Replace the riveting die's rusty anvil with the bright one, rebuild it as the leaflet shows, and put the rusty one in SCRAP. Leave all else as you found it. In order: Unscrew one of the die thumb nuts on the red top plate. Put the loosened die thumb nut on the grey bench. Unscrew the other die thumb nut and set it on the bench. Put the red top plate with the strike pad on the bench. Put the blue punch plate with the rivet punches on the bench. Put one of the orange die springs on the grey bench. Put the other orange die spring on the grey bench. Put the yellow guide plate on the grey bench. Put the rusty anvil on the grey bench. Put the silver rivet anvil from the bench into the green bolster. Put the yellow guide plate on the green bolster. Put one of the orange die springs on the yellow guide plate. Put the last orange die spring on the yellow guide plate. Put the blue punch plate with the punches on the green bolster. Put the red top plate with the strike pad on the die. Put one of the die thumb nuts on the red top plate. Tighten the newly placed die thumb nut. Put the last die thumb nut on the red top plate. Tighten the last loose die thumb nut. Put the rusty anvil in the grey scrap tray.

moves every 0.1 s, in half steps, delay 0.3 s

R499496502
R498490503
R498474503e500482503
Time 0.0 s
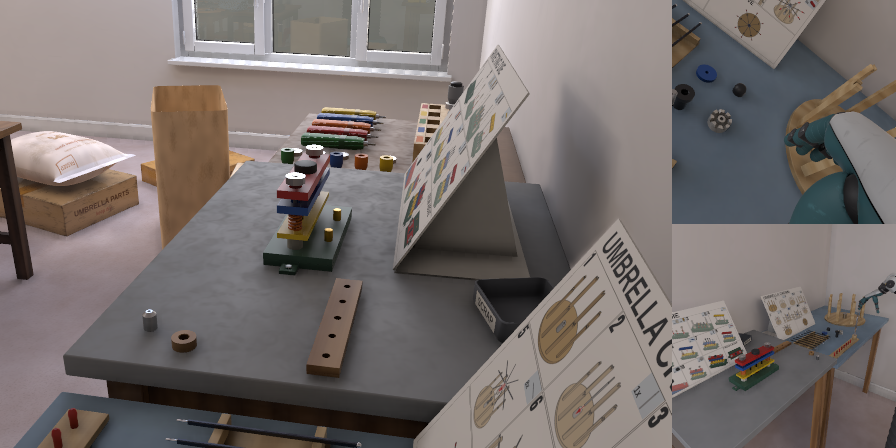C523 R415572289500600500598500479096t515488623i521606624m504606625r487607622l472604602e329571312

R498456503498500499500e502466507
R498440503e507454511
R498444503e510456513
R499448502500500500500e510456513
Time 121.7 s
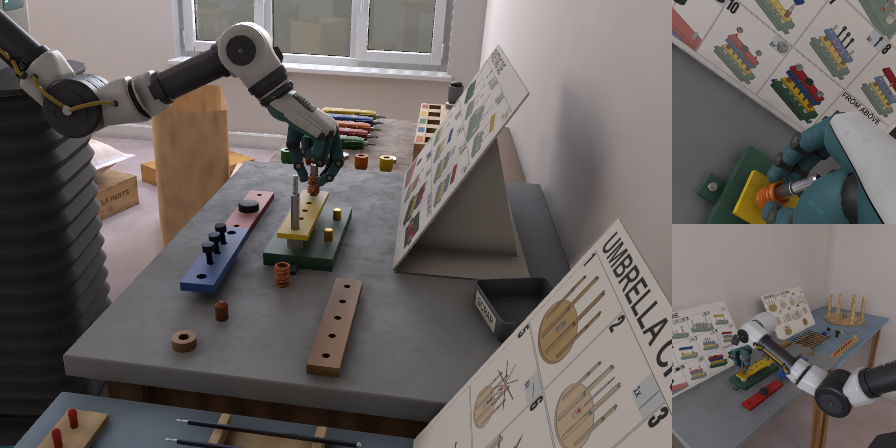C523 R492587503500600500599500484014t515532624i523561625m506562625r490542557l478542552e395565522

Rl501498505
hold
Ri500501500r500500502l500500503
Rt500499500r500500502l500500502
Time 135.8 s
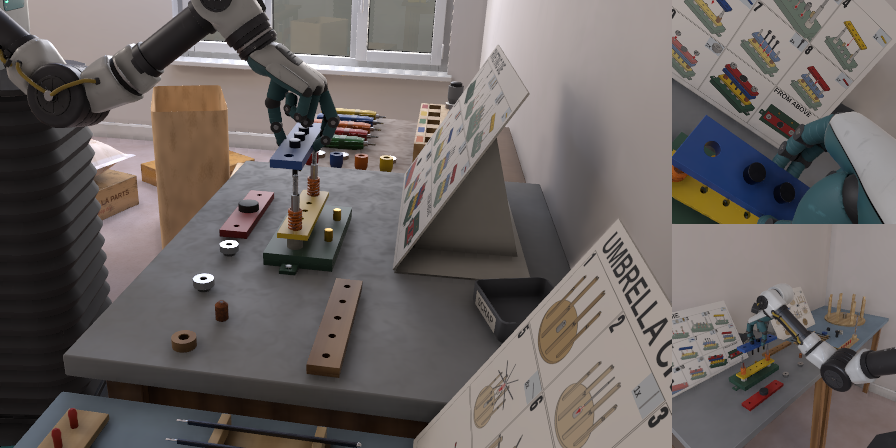C523 R489566485500600500599500484038t515521624i524574625m506574625r490543556l478542551e398557505

hold
hold
hold
hold
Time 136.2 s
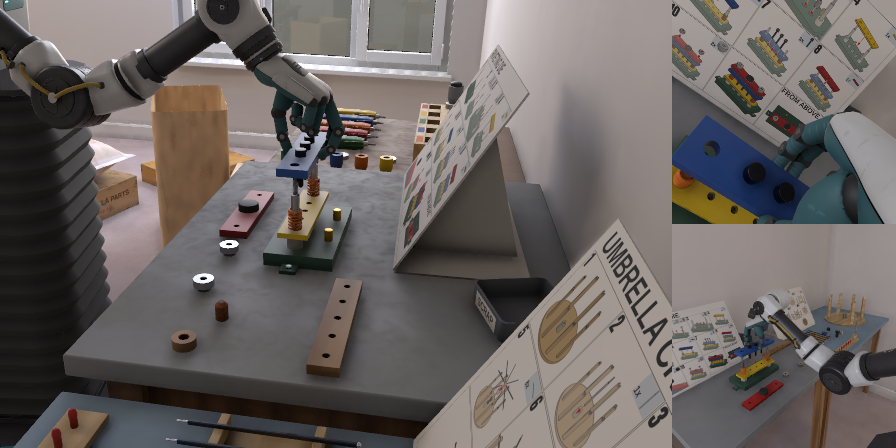C523 R490570485500600500599500484038t515521624i524574625m506574625r490543556l478542551e398558508

hold
R498502503497500500500
R498514503494500501500
R499530504
R499534502
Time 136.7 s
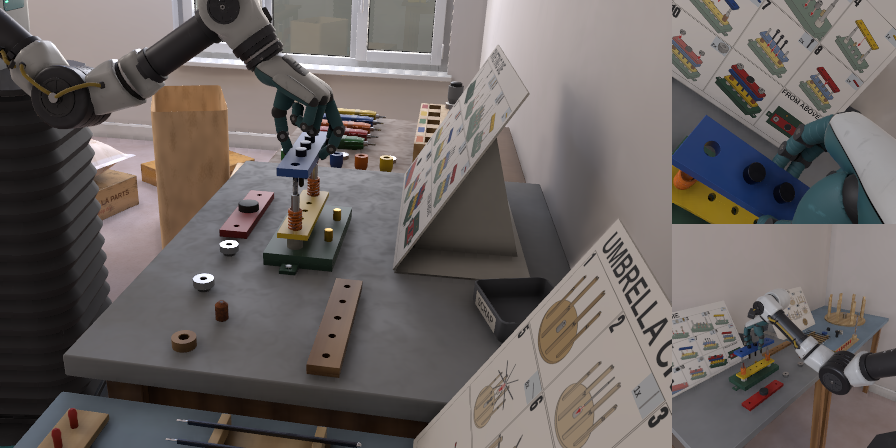C523 R490570485500600500599500484038t515521624i524574625m506574625r490543556l478542551e398558508

R499524502
R499506502
R496496502
R495496503
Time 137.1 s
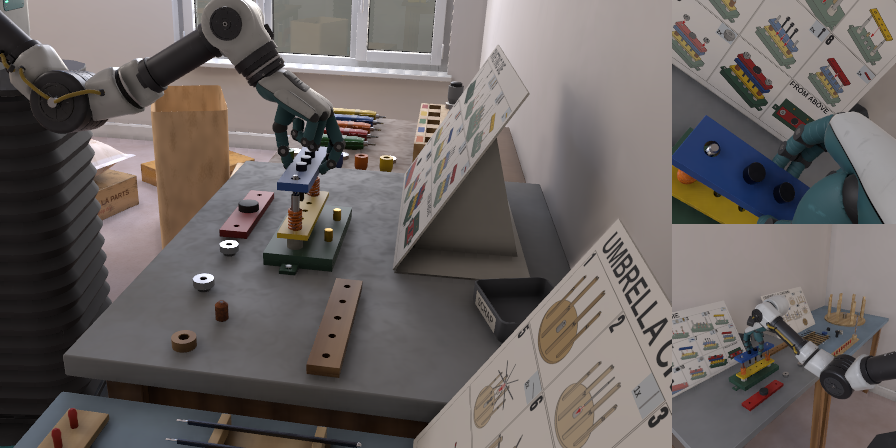C523 R490577485500600498599500484038t515521624i524574625m506574625r490543556l478542551e396561509

R495496503
R499494502t501531490
hold
hold
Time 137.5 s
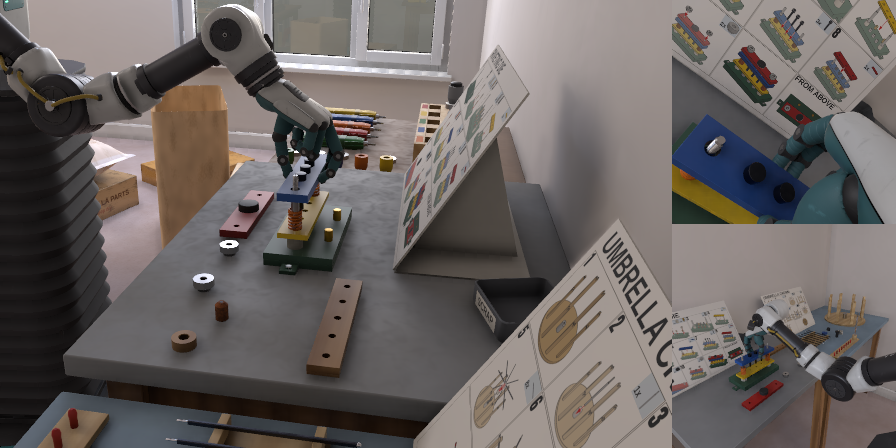C523 R490579485500600498599500484038t515521624i524574625m506574625r490543556l478542551e395562509

R498490503
hold
hold
hold
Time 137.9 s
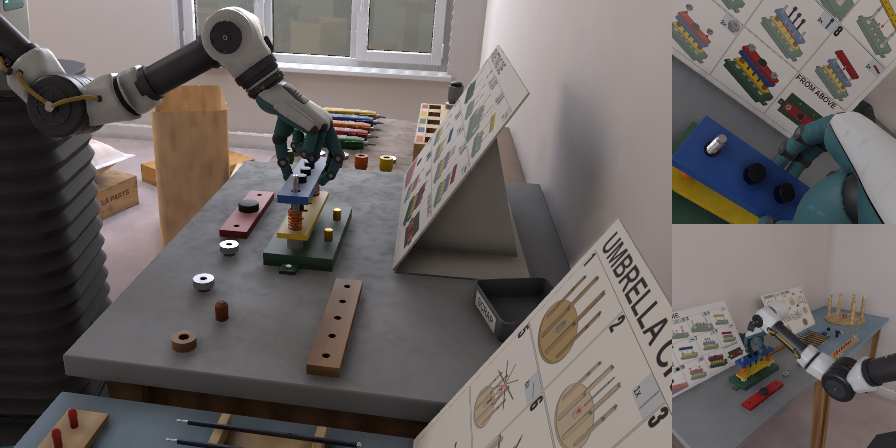C523 R490580485500600498599500484038t515521624i524574625m506574625r490543556l478542551e395562509

R498502503
R498512503497498500500
R498516503
R499508502
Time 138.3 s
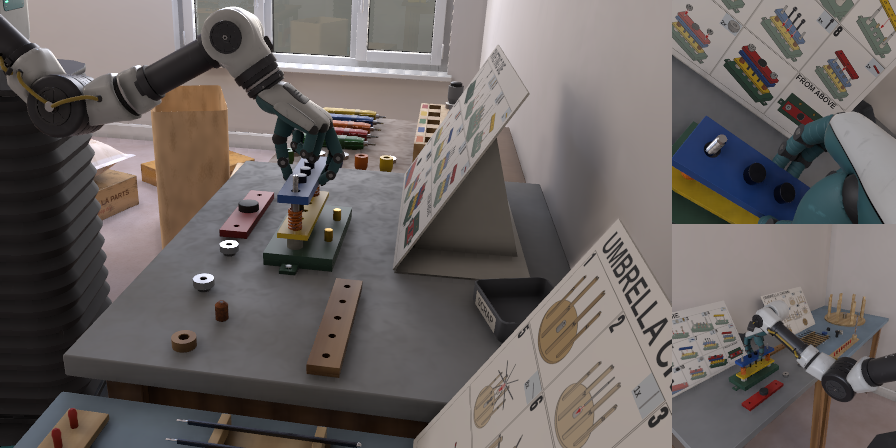C523 R490580485500600498599500484038t514521624i524574625m506574625r490543556l478542551e395562509

R498500503
hold
hold
R499498502t502528492i498486497m500487496
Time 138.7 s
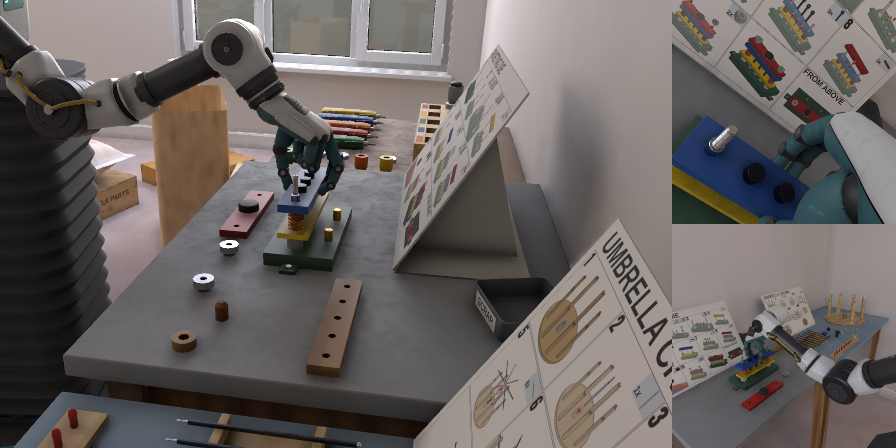C523 R490584485499600497599500485038t515521624i524574625m506574625r490543556l478542551e394563510

Rt501513497i499493499m500494498
Rt500499500i500501500m500501500
Rt500498500i500503500m500503500
Rt500496500i500505500m500504500
Rt500492500i500507500m500507500r500498502l500499501
